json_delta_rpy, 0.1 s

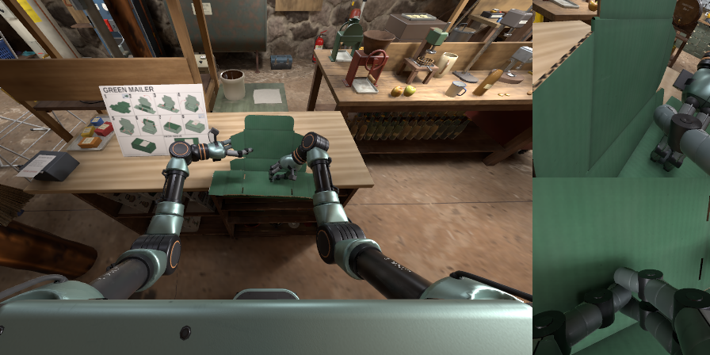R 580 -31 877, 1 57 -82, -1 82 57, 0, tips 0 -1 143, 12 3 147, -12 3 147. L 647 82 992, 39 -89 -23, -85 -45 28, 48, tips 0 33 145, 12 -30 147, -12 -33 147. Base. Head 0 53. Camera 128 1 1484, 60 0 -80, 0 -100 0

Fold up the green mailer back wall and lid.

{"left": {"position": {"x": -8.4, "y": 0.2, "z": 1.0}, "rotation": {"roll": -0.2, "pitch": -2.5, "yaw": -3.0}, "grip": 0.36}}
